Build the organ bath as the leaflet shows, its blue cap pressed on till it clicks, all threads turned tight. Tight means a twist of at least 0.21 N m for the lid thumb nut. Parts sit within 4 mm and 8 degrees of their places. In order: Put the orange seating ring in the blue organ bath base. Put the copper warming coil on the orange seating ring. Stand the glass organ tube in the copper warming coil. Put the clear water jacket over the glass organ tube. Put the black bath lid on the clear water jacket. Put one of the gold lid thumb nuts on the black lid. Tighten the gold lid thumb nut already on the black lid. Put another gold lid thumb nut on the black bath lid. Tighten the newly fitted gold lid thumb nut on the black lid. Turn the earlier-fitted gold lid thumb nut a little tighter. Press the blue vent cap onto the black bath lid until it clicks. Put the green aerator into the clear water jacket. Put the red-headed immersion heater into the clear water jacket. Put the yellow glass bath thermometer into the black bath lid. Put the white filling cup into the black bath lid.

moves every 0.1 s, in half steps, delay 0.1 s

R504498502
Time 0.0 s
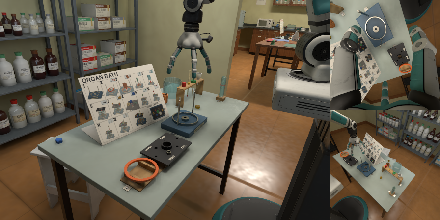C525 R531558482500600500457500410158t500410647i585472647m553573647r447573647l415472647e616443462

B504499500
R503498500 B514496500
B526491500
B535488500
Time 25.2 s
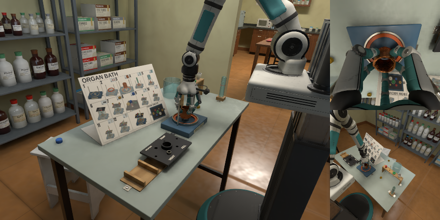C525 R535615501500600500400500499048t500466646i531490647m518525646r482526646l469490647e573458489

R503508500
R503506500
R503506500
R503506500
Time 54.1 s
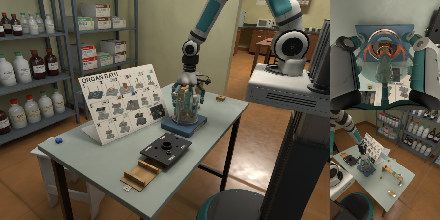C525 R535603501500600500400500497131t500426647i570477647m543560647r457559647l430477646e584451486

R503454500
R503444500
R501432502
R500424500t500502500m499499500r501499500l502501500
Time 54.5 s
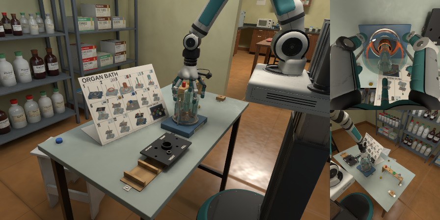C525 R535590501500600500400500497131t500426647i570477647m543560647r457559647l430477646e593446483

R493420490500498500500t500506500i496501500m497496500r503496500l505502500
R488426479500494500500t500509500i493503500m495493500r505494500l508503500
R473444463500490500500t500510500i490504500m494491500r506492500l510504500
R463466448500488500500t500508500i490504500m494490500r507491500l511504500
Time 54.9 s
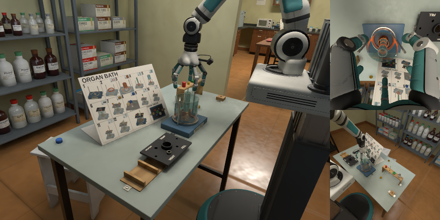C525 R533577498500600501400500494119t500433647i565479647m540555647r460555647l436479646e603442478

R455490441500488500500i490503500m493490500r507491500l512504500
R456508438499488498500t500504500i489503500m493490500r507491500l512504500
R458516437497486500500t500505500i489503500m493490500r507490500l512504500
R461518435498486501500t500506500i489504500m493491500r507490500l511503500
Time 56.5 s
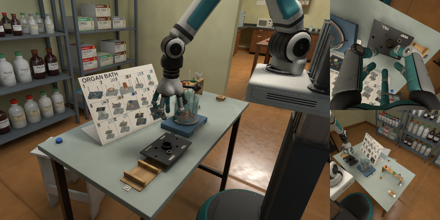C525 R512599440501600501410501456055t500462646i533489646m520528646r480528646l467489646e574457458

R501570484498488501500
R501564492498492501500r499501500
R502548499
R503532500
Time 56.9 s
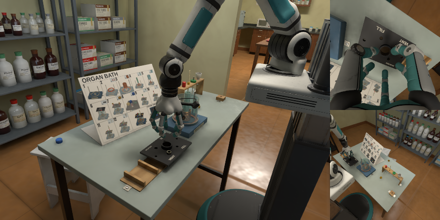C525 R512612438501600500413501451058t500463647i535488646m522530646r479529646l465488647e566465454

R503514500
R503504500
hold
hold
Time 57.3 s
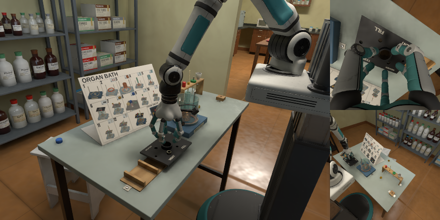C525 R512615438500600500413500451058t500463647i535488646m522530646r478530646l465488647e564466454

R501512502
R501526502
R501536502
R503534500t500502500i499501500m499499500r501499500l502501500
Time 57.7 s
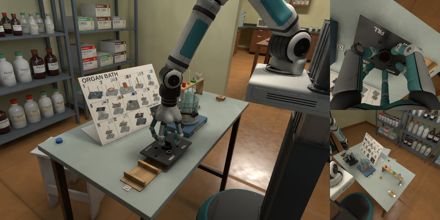C525 R511620438500600500413500451058t500463647i535488646m522530646r478530646l465488647e562470453

R504530502t500506500i496502500m497496500r503496500l505502500
R504520502t500509500i492503500m495493500r505493500l508503500
R503508500t500511500i490503500m494491500r506491500l510504500
Rt500511500i489503500m493490500r507490500l511504500
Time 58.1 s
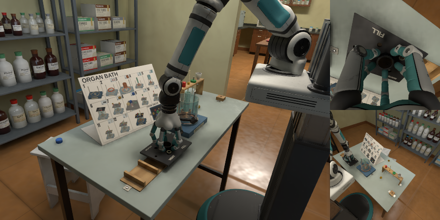C525 R512625438500600500413500451044t500471647i529491647m518525647r482524647l472491647e559473452

R503498500t500503500i493502500m497496500r503496500l505502500
Rt500505497i495502497m496495497r504495497l506502497
Rt500515492i482506490m488484489r512484489l519506489
Rt500524486i471509481m481474480r519474480l530510480
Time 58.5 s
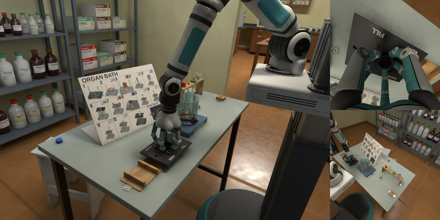C525 R512625438500600500413500451038t500473647i526492646m516522647r484522647l475492647e559473452

Rt500526484i467510478m479471477r521472477l533510477
Rt500526485m479472478r521472478l532510478
R501494502t500525486
R501478502i468509479l531510479
R503456500r521473479
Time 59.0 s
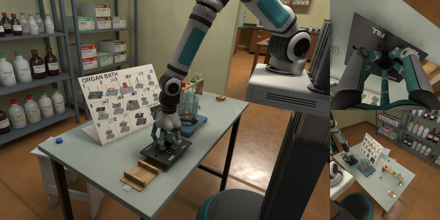C525 R512624438500600500413500451037t500474646i526492646m516522646r484521646l476492646e560472453

R503432500
R502412503
R502398506
R504394512
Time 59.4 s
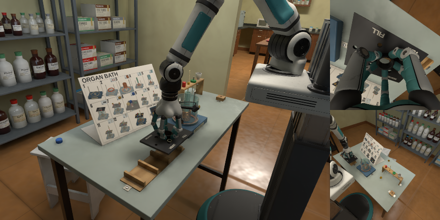C525 R512607439500600500413500451037t500475646i526492646m516522646r484521646l476492646e569461456

R503396522
R504400534
R505412553
R505426570
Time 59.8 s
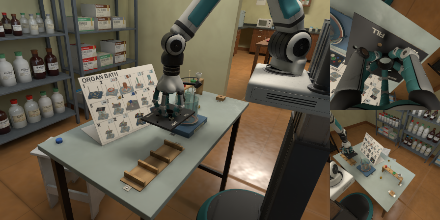C525 R512586446500600500413500451036t500475646i526492646m516522646r484521646l476492646e583451462

R510452586
R514474598
R521486603
R529490602
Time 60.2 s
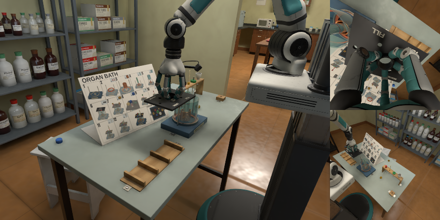C525 R515579466500600499413500451036t500475646i526492646m516522646r484521646l476492646e589447470

R541490599
R550490594
R558492591
R561494586
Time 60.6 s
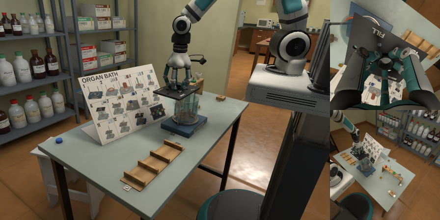C525 R524578486500600499413500451037t500475646i526492646m516522646r484521646l476492646e597444476

R562504581i467508479r522474478
R557516573
R538530547
R517534520
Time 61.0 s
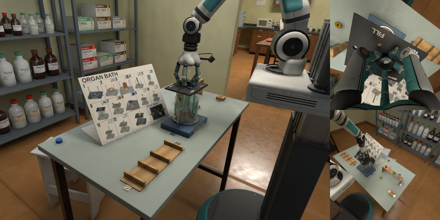C525 R536583501500600499413500451036t500474646i526492646m516522646r485521646l476493646e600443480

R505524504
hold
hold
hold
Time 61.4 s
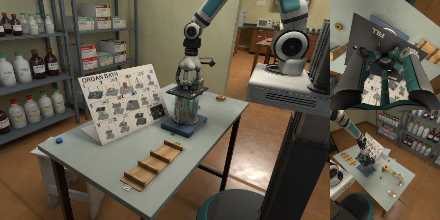C525 R536585501500600500413500451036t500474646i526492646m516522646r485521646l476493646e598444481

hold
R502500503
R502504503
R504506502m478472478r522474479l531510480
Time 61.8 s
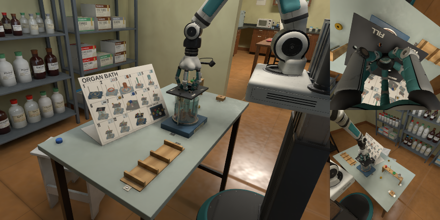C525 R535585501500600500413500451036t500474646i526492646m516522646r485521646l476493646e597444481

R503508500
R503508500
R503508500
R503508500
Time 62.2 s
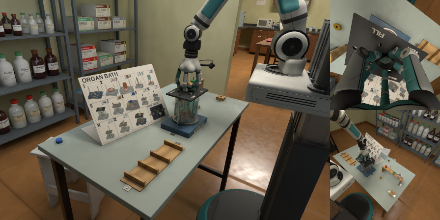C525 R536588501500600500413500451037t500475646i526492646m517522646r485521646l476493646e596445482

R504508502
R504508502
R503510500
R503510500
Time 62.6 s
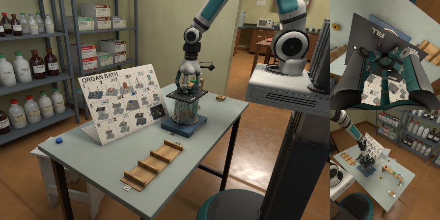C525 R536591501500600500413500451037t500475646i526492646m517522646r485521646l476493646e593446483

R503508500
R503508500
R503508500
R503508500
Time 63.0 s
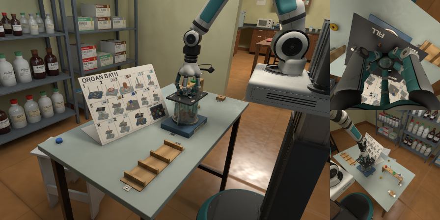C525 R536593501500600500413500451037t500475646i526492646m517522646r485521646l476493646e591447483

R503506500m477473477l531509480
hold
R503496500
hold
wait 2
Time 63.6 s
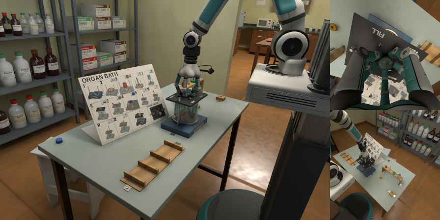C525 R536594501500600500413500451037t500474646i526492646m516522646r485521646l476492646e591447483

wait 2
R502498503t500516492i477506488m484481487r515482488l521506489
Rt500504499i494501498m496495498r504495498l505502498
Rt500499500i501500500m500500501r500501500l499500500
Rm500501500
R503500500t500500499m500500499r500500499
Rt500500499i500500499m500501499r500500499l500500499
Rt500497499i503499499m502503499r498502499l497499499
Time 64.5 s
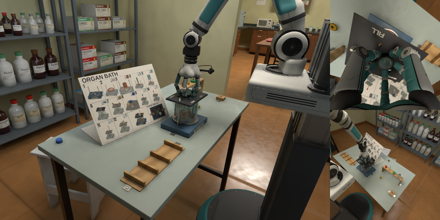C525 R535594501500600500413500451042t500472646i528492646m518524646r483523646l474492646e591447484

Rt500493500i506497500m504506500r496506500l493497500
Rt500492500i507497500m504506500l492497500
Rt500495501i504498501m502504501r498504501l495498501
hold
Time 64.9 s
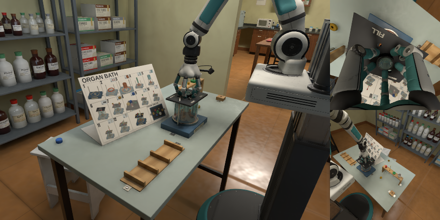C525 R536594501500600500413500451054t500464646i534489646m521529646r480528646l467489646e591447484

Rm500500501
Rt500502500i498501500m498498500r501498500l502501500
Rt500506498i492503498m495494498r505493498l508503498
Rt500501500i499500500m499500500r499500500l499500500
Rt500499500m501501500r499502500l498499500
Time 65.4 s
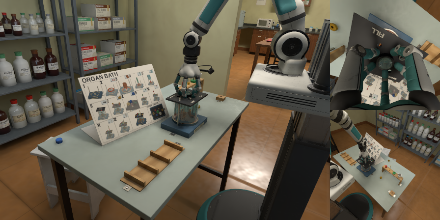C525 R536594501500600500413500451046t500468646i530490646m518525646r482525646l471491646e591447484

Ri503499501m502502501r498503501l496499501
Rt500495501i505498501m504504501r497505501l495498501
Rt500495500i505498500m503504500r497504500l495498500
Ri506498500m503505500r496505500l495498500
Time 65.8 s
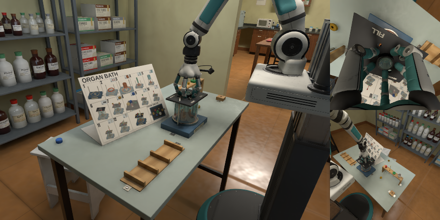C525 R536593501500600500413500451056t500463647i534489647m521529646r479529646l466489646e591447484

Rt500498500m503504500r497504500l496499500
Ri502500500m501501500r499502500l498500500
hold
Rm500501500r499501500
Rt500504499i495502499m497496499r503496499l505501499
Rt500508498i489503497m494491497r506491497l510503497
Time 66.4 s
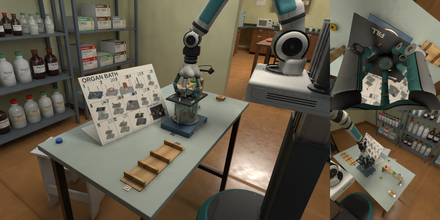C525 R536594501500600500413500451062t500461647i538488646m523532646r477532646l463488646e591447484

Rt500510497i486504496m492488496r509488496l514504496
Rt500497501i503499501m502502501r499502501l497499501
R503484500
R503462500i510497503m506508503r494508503l491497503
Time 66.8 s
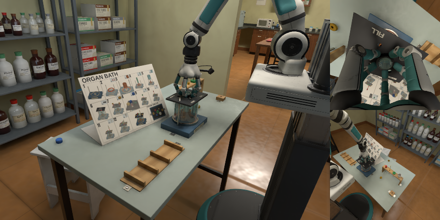C525 R535593501500600500413500451053t500464646i532489645m520527645r480528645l468489645e592447483

R500434507i504499501m503504501r497504501
R497414517t500501500i500500501m500500501r499500500l500500501
R485410538500498500500t500505500i496501500m497496500r502496500l504501500
R474418560500496500500i495502500m497496500
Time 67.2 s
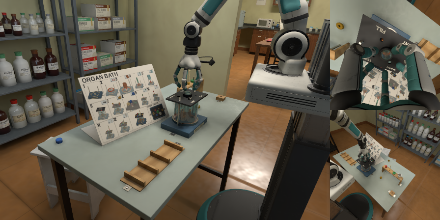C525 R535579503500600500413500451060t500462647i536488647m523531647r477531646l464488647e603443481

R465436582500492500500t500505500i494502500m496496500l505502500
R460454595500490500500t500504500i495502500m497496500r503497500l505502500
R456470600500488500500r503497500
R451478601502488499500t500505498i493502497m496494497r505494498l507502497
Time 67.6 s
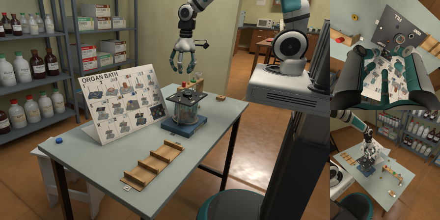C525 R526566521500600500416499446048t500468647i530490647m519526647r480527646l470490647e599444486

R446480597502488499500t500501500i499500500m500499500r500500501l501500500
R440480595501488502500r500500501
R436480590501488502500m501502501r499501501
R431480586501488502500
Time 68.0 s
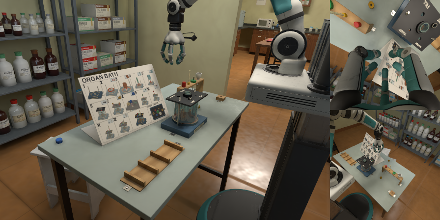C525 R514562542500600500421500438044t500470646i528491646m518524646r482525647l472491646e588451496

R426482582501488502500
R422484577501488502500
R422498573501488502500
R421518568501488502500
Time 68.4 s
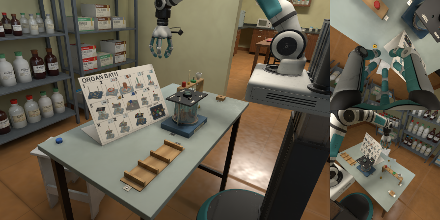C525 R497559559500600499427500431044t500470647i528491647m518524646r482525647l472491647e575464507

R431550559501488502500
R446578545501488502500
R466596529501490502500
R480606517501492502500
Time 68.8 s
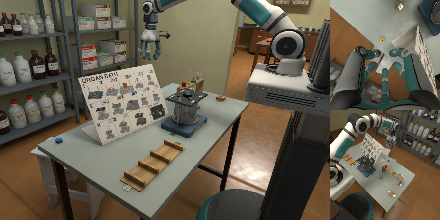C525 R484572570500600499434500425044t500470647i528491647m518524646r482525647l472491647e563482516

R491606509
R498602504
R503598500
R502594499
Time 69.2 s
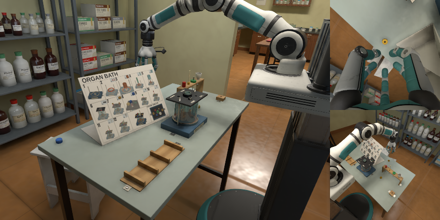C525 R482594572500600499436500423044t500470647i528491647m518524646r482525647l472491647e559494519

R502592499
R502590499
R503578498
R503560498
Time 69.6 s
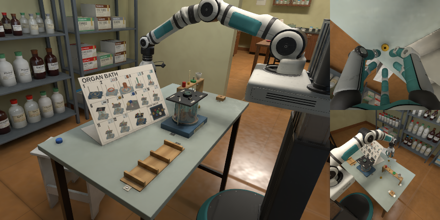C525 R482614572500600499436500423044t500470647i528491647m518524646r482525647l472491647e556505521

R503534500
R503514500
hold
hold
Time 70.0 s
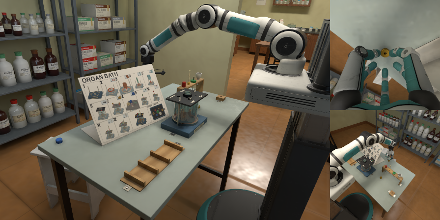C525 R482621572500600500436500423044t500470647i528491647m518524646r482525647l472491647e555508522

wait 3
R503496498
hold
R502498499
hold
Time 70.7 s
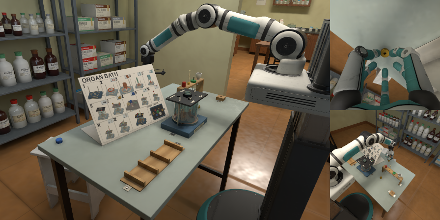C525 R482621572500600500436500423044t500470647i528491647m518524646r482525647l472491647e555508522

hold
R503514500
R503532500
R502546499
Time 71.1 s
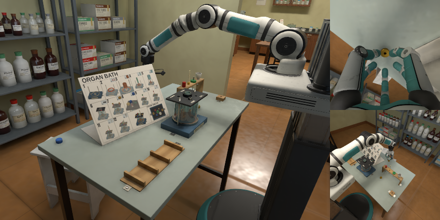C525 R482623572500600500436500423044t500470647i528491647m518524646r482525647l472491647e554510522

R502544499t500502500i498501500m499499500r501498500l502501500
R503538498t500506500i495502500m497496500r503496500l505502500
R503526500t500509500i492503500m495493500r505493500l508503500
R503512500t500511500i489503500m494491500r507491500l510503500
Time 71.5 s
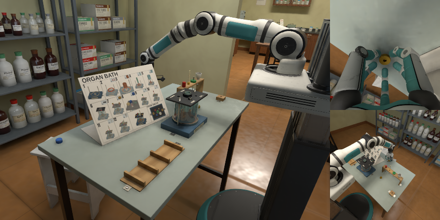C525 R482632572500600500436500423039t500473647i526492647m516523646r483523647l474492647e554517522

Rt500511500i489504500m493490500r507490500l511504500
Rt500506500i494502500m497496500r504495500l505502500
Rt500503498i497501498m498498498r502497498
Rt500507495i492502494m495492494r505492494l508502495
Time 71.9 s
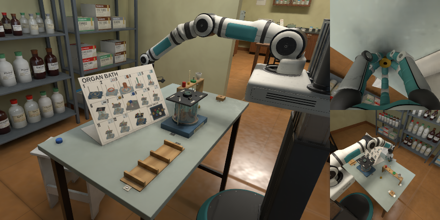C525 R482633572500600500436500423026t500480648i519494648m513518648r488517649l481494648e554517523

Rt500511493i486504491m491487491r509488491l513504491
R502494499t500513493i484505491m490485491r511485490l516505490
R502478499t500512494r510486491l515506491
R502456499l514506492
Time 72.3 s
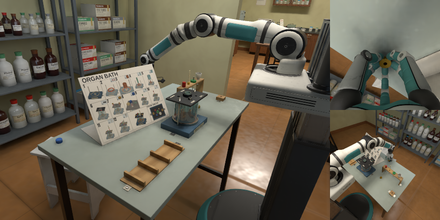C525 R482633572500600500436500423024t500481647i518494646m512517647r488516647l482494646e554516522

R503428500
R501406502
R503394500
R502390499
